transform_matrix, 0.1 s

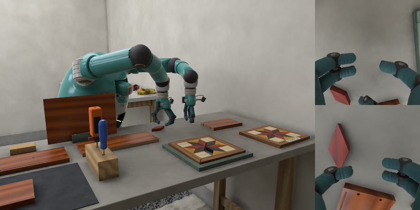R 385 -40 45, 1 0 -100, 93 -38 1, 44, tips 0 -31 129, 12 30 130, -12 30 131. L 520 -5 62, -1 -1 -100, 39 -92 1, 35, tips 0 27 130, 12 -25 131, -12 -25 131. Base. Camera 733 -1298 432, -28 94 -21, 96 28 -1
right matrix: 0.379 0.925 0.009 0.385 0.925 -0.379 -0.005 -0.040 -0.001 0.010 -1.000 0.045; gripper: 0.044; thumb: 0.000 -0.031 0.129; index: 0.012 0.030 0.130; middle: -0.012 0.030 0.131
left matrix: 0.921 0.389 -0.006 0.520 0.389 -0.921 -0.011 -0.005 -0.010 0.008 -1.000 0.062; gripper: 0.035; thumb: 0.000 0.027 0.130; index: 0.012 -0.025 0.131; middle: -0.012 -0.025 0.131
base: 0.000 0.000 0.000

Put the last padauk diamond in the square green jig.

right matrix: 0.473 0.881 0.014 0.359 0.881 -0.473 0.001 -0.012 0.007 0.012 -1.000 0.041; index: 0.012 0.030 0.131; middle: -0.012 0.031 0.131
left matrix: 0.921 0.389 -0.006 0.520 0.389 -0.921 -0.012 -0.005 -0.010 0.008 -1.000 0.062; thumb: 0.000 0.028 0.130; index: 0.012 -0.026 0.131
